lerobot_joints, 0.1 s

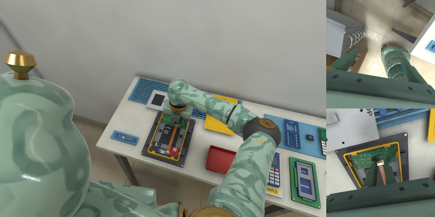R joints 81 33 -89 91 106 -100 101, 503 -155 37, -1 -1 -100, -18 -98 1, 19. L joints 98 73 -97 125 118 -102 84, 388 323 132, 0 0 -100, 0 -100 0, 110. Torso joints 313. Base. Camera 64 -167 751, 58 9 -81, 14 -99 -1
{"right_j1.pos": 81.2, "right_j2.pos": 32.6, "right_j3.pos": -89.1, "right_j4.pos": 91.5, "right_j5.pos": 106.5, "right_j6.pos": -99.7, "right_j7.pos": 100.6, "right_grip.pos": 17, "left_j1.pos": 98.3, "left_j2.pos": 73.0, "left_j3.pos": -96.7, "left_j4.pos": 125.0, "left_j5.pos": 118.0, "left_j6.pos": -102.1, "left_j7.pos": 84.0, "left_grip.pos": 100, "t1.pos": 313.0, "forward.pos": 0.0, "left.pos": 0.0, "turn_left.pos": 0.0}

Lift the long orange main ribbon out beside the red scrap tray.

{"right_j1.pos": 80.2, "right_j2.pos": 32.4, "right_j3.pos": -89.2, "right_j4.pos": 90.9, "right_j5.pos": 105.3, "right_j6.pos": -98.8, "right_j7.pos": 100.0, "right_grip.pos": 17, "left_j1.pos": 98.3, "left_j2.pos": 73.0, "left_j3.pos": -96.7, "left_j4.pos": 125.0, "left_j5.pos": 118.0, "left_j6.pos": -102.1, "left_j7.pos": 84.0, "left_grip.pos": 100, "t1.pos": 312.9, "forward.pos": 0.0, "left.pos": 0.0, "turn_left.pos": 0.0}
